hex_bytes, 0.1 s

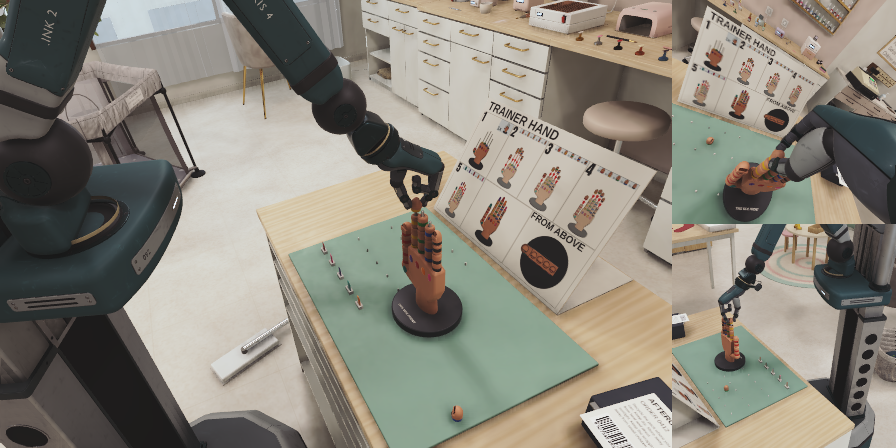R 88 436 650, -1 99 14, 100 0 4, 3, tips 16 33 124, 17 58 125, 7 45 63. Base. Camera 685, -7 58 81, 99 12 0

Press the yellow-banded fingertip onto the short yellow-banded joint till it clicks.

801802806800800800FFF800800800800800800800800800800800800
